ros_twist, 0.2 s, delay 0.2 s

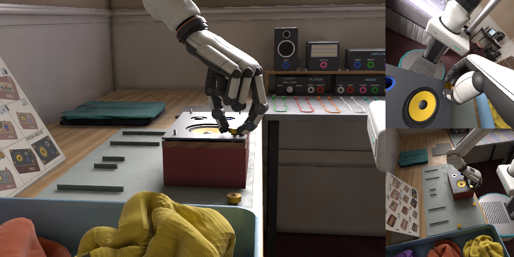R 452 93 137, 0 0 -100, -99 13 0, 20, tips 21 46 176, 34 87 178, 8 87 177, -14 61 80, -31 59 72. Base. Camera 257 999 347, 29 -93 -23, -96 -29 -2

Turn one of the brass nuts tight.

twist: {linear: {x: 0.000, y: 0.000, z: 0.000}, angular: {x: -0.02, y: 0.00, z: 2.18}}
gripper: {position: 0.023}
thumb: {thumb_x: 0.000, thumb_y: 0.000, thumb_z: 0.000}
index: {index_x: 0.000, index_y: 0.000, index_z: 0.000}
middle: {middle_x: 0.000, middle_y: 0.005, middle_z: 0.000}
ring: {ring_x: 0.000, ring_y: 0.000, ring_z: 0.000}
little: {little_x: -0.001, little_y: -0.002, little_z: 0.005}
cmd_vel: {linear: {x: 0.000, y: 0.000}, angular: {z: 0.00}}
